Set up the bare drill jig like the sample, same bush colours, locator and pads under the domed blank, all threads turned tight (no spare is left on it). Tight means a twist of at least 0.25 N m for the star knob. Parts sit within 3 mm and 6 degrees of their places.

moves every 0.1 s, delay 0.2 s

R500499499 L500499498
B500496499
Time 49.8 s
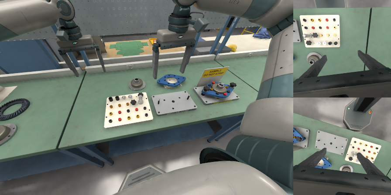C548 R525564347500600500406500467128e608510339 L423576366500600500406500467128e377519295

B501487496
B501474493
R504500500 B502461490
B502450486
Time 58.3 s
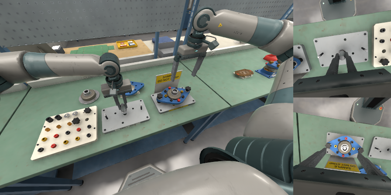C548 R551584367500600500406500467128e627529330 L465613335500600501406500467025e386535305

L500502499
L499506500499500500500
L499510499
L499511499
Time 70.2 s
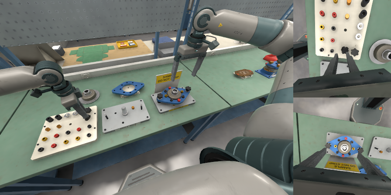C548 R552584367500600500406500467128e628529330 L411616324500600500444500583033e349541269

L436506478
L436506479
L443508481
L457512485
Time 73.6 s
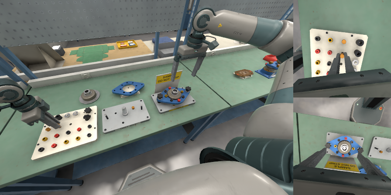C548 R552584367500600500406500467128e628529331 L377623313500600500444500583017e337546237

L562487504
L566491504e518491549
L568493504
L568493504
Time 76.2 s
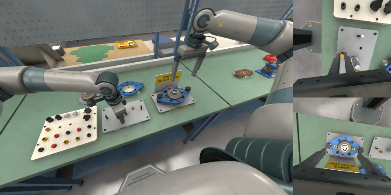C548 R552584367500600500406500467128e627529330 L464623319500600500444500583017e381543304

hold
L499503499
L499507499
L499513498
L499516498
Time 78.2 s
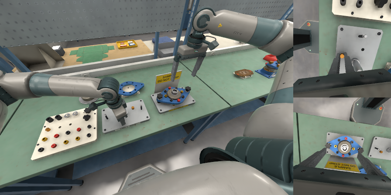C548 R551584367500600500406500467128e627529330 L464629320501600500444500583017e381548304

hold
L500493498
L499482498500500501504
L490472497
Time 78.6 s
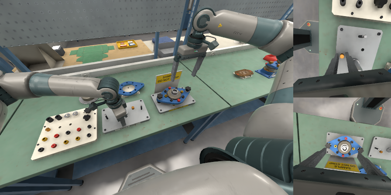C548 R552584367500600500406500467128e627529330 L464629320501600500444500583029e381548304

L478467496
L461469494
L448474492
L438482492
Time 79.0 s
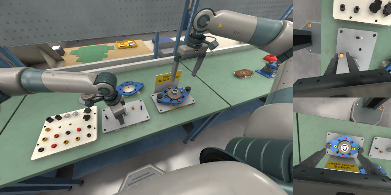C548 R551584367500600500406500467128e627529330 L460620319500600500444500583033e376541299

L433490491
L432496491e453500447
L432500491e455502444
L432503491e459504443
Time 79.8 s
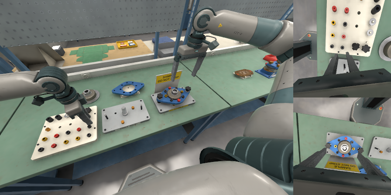C548 R552584367500600500406500467128e628529330 L417615314500600500444500583033e346541263

L432504491
L432504491
L432504491e487503454
L432504491
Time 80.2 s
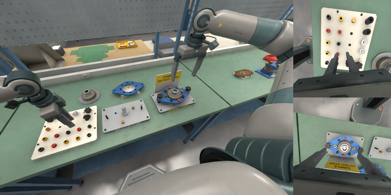C548 R552584367500600500406500467128e628529331 L397617312500600500444500583033e340543249

L432504492
L441507492
L455512494
L473512496
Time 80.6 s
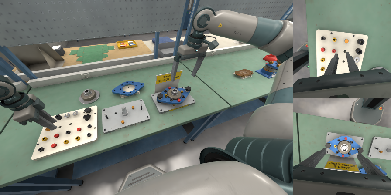C548 R552584367500600500406500467128e628529331 L375618309501600500444500583033e336545233

L487508498
hold
hold
hold
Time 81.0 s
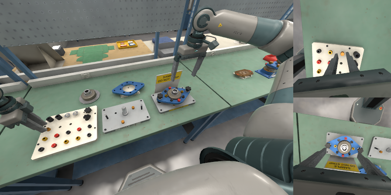C548 R552584367500600500406500467128e628529331 L363622308500600500444500583033e335547228

hold
hold
L501499500
L502499500
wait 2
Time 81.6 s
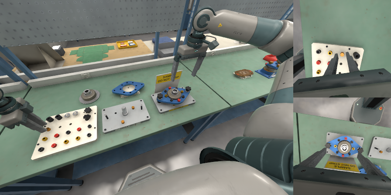C548 R552584367500600500406500467128e628529331 L362622308500600500444500583033e335547227

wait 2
L501504499
L501509499
L501513499
L500514499
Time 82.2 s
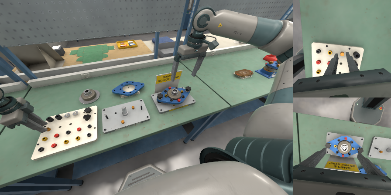C548 R552584367500600500406500467128e628529331 L363623308500600500444500583033e335547228

L500512499
L500509499
hold
hold
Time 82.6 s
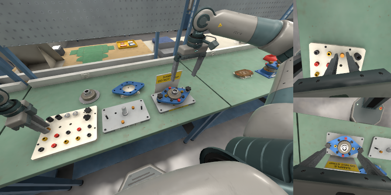C548 R552584367500600500406500467128e628529331 L363627308500600500444500583033e335549228

hold
L501499499500500500468
hold
hold
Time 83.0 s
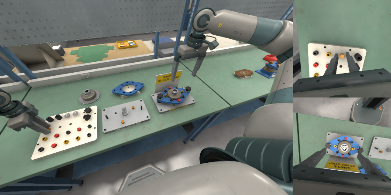C548 R552584367500600500406500467128e628529331 L363629308500600500444500583033e335549228

hold
L501493499
L501482499
L510473502e501489506
L524470507e503486517
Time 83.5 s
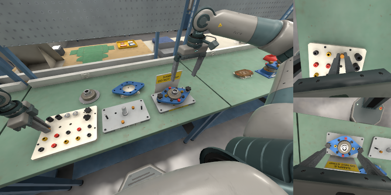C548 R552584367500600500406500467128e628529331 L363628308500600500444500583017e335549228

L540475512
L554482517
L563488519
L566491520
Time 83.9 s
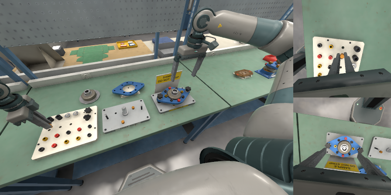C548 R552584367500600500406500467128e628530331 L373619312500600500444500583017e336545235

L567494520e517493555
L567494520e521492557
L568495520e526492560
L568495520e529493559
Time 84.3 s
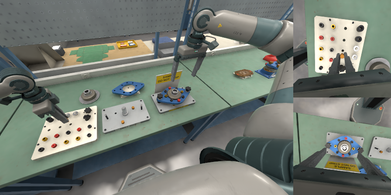C548 R552584367500600500406500467128e628529331 L395617319499600500444500583017e342543253

L567496520
L567496520
L566494520
L567491520
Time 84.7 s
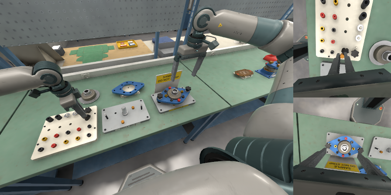C548 R552583367500600500406500467128e627529330 L418615326499600500444500583017e352540273

L564496519e543496550
L562506518e546502548
L551519515e539511539
L537527511e529517528
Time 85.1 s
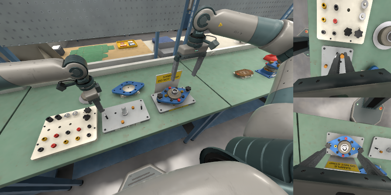C548 R552584367500600500406500467128e627529330 L439614333499600500444500583017e366539291

L521525506
hold
hold
L500500499
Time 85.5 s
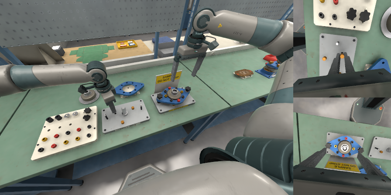C548 R552584367500600500406500467128e627529330 L449623336500600500444500583017e374544298

hold
hold
hold
hold
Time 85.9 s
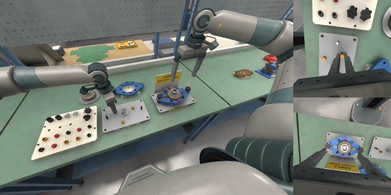C548 R552584367500600500406500467128e627529330 L450623336500600500444500583017e374544298

L498499498
hold
L498499498
hold
hold
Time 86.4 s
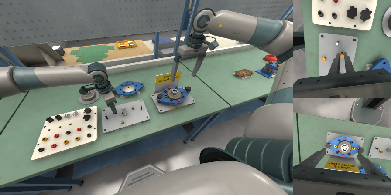C548 R552584367500600500406500467128e627529330 L449623336500600500444500583017e374544298

L499503499
L498507498
L498513498
L499516498
L499514499
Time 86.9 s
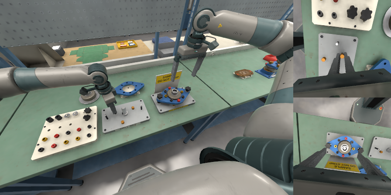C548 R552584367500600500406500467128e627529330 L449625336500600500444500583017e374545298

L498511498
L498506498
hold
hold
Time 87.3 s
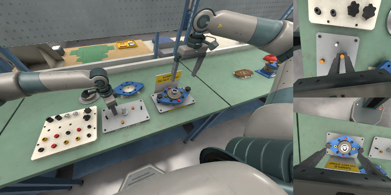C548 R552584367500600500406500467128e627529330 L449629336500600500444500583017e373548298

L499499499500500500500
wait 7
L499499499500500500512
hold
hold
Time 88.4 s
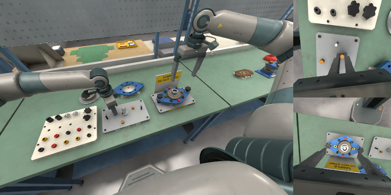C548 R552584367500600500406500467128e627529330 L449629336501600500444500583017e374548298

L499492498
L498481498500500501511
L490469497
L479460496
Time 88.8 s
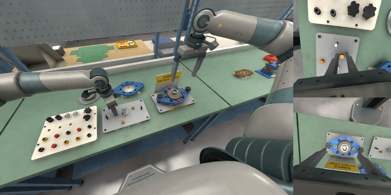C548 R552584367500600500406500467128e627529330 L449629336501600500444500583029e374548298

L462463494
L448475492
L436490491e460495458
L431499491
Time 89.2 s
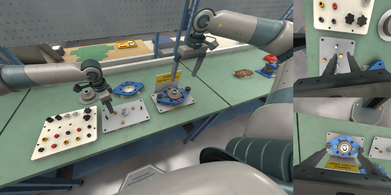C548 R552584367500600500406500467128e627529330 L443617335500600500444500583040e369541294

L429502491
L428502491500500500500
L428502491
L428502491e472505454
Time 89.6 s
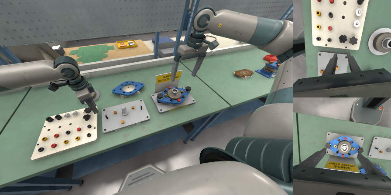C548 R552584367500600500406500467128e628529330 L422615333500600500444500583040e356540279

L428502490e476504456
L428502491e479501457
L428503490
L428502491
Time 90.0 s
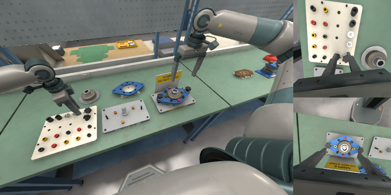C548 R552584367500600500406500467128e628529330 L398616330501600500444500583040e346543263

L437505492
L451510493
L470511496
L485507498
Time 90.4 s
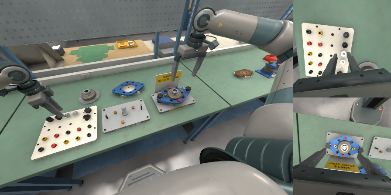C548 R552583367500600500406500467128e628529331 L372617327501600500444501583040e339544247

L496503499
hold
hold
hold
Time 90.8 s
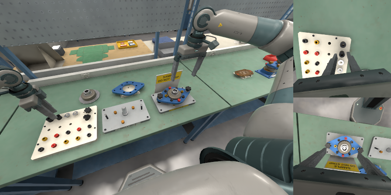C548 R552584367500600500406500467128e628529331 L367620326500600500444500583040e339545246

hold
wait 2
L502498500
hold
hold
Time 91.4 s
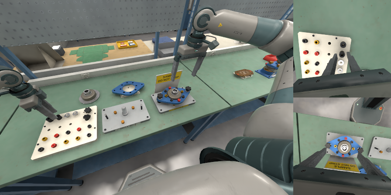C548 R552584367500600500406500467128e628529331 L367620326500600500444500583040e339545246

hold
L500500499
L501504499
L501509498
L502515498
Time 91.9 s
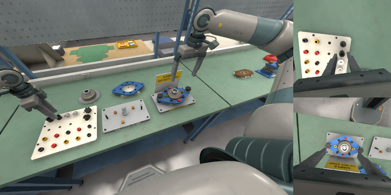C548 R552584367500600500406500467128e628529331 L367620326500600500444500583040e339545246

L501517499
L501515499
L500510499
hold
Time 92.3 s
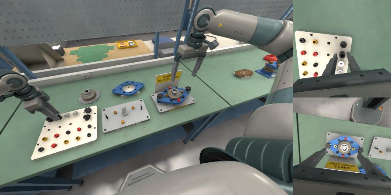C548 R552584367500600500406500467128e628529331 L367625326500600500444500583040e339547246

hold
hold
L500499499500500500461
hold
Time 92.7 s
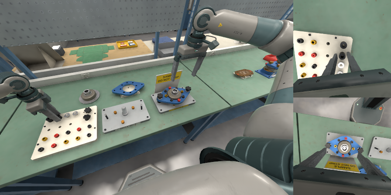C548 R552584367500600500406500467128e628529331 L367627326500600500444500583040e339548246

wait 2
L501493499e501495503
L501483499e501489502
L508473500e502486505
L520469502
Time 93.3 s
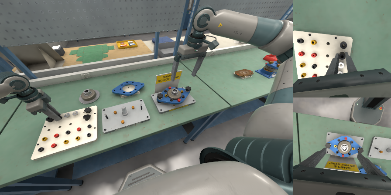C548 R552584367500600500406500467128e628529331 L367627326500600500444500583025e339548246

L537472504
L552480507
L562488507
L566491509e517494540
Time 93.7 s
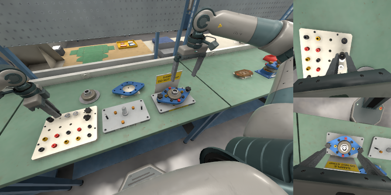C548 R552584367500600500406500467128e628530331 L373618327500600500444500583025e340544248

L567492508e520491542
L567492508
L568492508
L568492508
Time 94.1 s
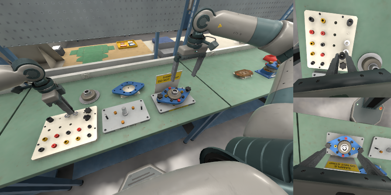C548 R552584367500600500406500467128e628529330 L393615330499600500444500583025e345542260

L568492508
L567493508e535492546
L567492508
L567492508
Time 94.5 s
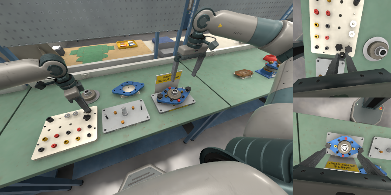C548 R552584367500600500406500467128e628529330 L419612334499600500444500583025e357539280

L567492508
L567492508
L567493508
L567494508e551496538
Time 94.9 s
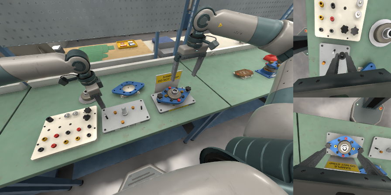C548 R552584367500600500406500467128e627529330 L438610336499600500444500583025e367536291

L567496508e555494536
L567497508
L566499508
L566499508
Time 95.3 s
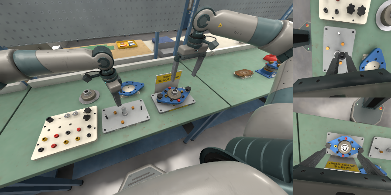C548 R552584367500600500406500467128e627529330 L464608340499600500444500583025e389534307

L558503507
L545508505
L528510502
L514508500
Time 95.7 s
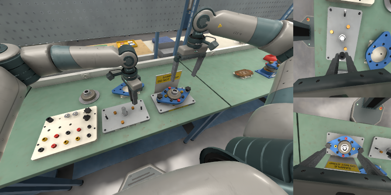C548 R551584367500600500406500467128e627529330 L485609343499600499444500583025e407535315

hold
hold
hold
hold
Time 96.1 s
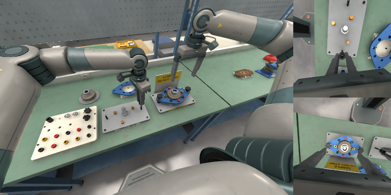C548 R551584367500600500406500467128e627529330 L490612344500600500444500583025e410537317

hold
hold
L498498498
hold
hold
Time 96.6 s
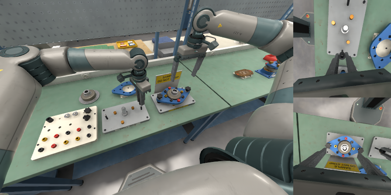C548 R551584367500600500406500467128e627529330 L490612344500600500444500583025e410537317

hold
L499499499
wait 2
L499503499
L499508499
L499518499
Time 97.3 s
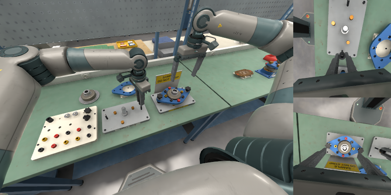C548 R551584367500600500406500467128e627529330 L490612344500600500444500583025e410537316

L499528499e501517502
L499535499e501520502
L499537498
L498527498
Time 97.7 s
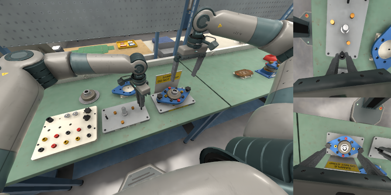C548 R551584367500600500406500467128e627529330 L490620344500600500444500583025e410542317

L498516498
L498506498
hold
hold
